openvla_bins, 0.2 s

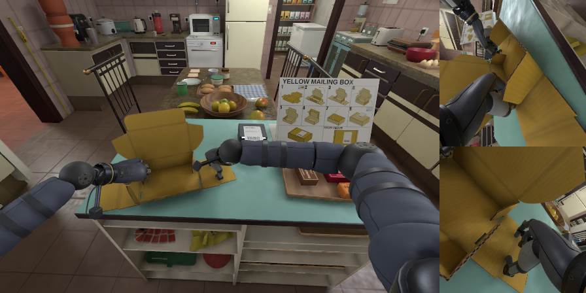R -22 98 715, 3 72 69, -45 -61 65, 31, tips 16 16 111, 15 80 113, 6 44 74, -10 40 66, -21 39 59. L -289 116 664, -17 26 95, -95 21 -23, 0, tips 13 -43 122, 18 -55 126, 4 -54 124, -13 -54 121, -29 -52 110. Base. Head -19 40. Camera 536, 0 -77 -64

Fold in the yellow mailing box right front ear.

128 129 128 128 128 128 129 128 125 126 128 129 127 128 128 128 128 128 128 128 128 128 128 128 128 128 128 128 0 128 128 128 128 128 128 128 128 128 128 128 128 128 128 128 128 128 128 128 128
